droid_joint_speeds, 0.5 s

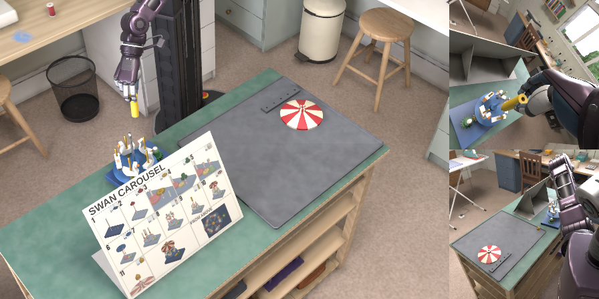R joints -33 123 -88 64 -115 -31 -48, 125 -774 1118, -2 -4 -100, 17 -98 4, 15, tips 13 25 105, 20 53 105, 5 53 105, -8 35 49, -18 34 44. Torso joints 752. Base. Camera 797 -1801 2197, -24 63 -74, 93 36 0

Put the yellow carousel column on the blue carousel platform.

[0.04, 0.07, 0.00, 0.12, 0.02, 0.05, -0.07, 0.99, 0.000, 0.000, 0.000, 0.000, 0.000, 0.000, 0.000, 0.000, 0.000, 0.000, 0.000, 0.000, 0.000, 0.000, 0.000, 0.000, -0.061, -0.116, 0.099]
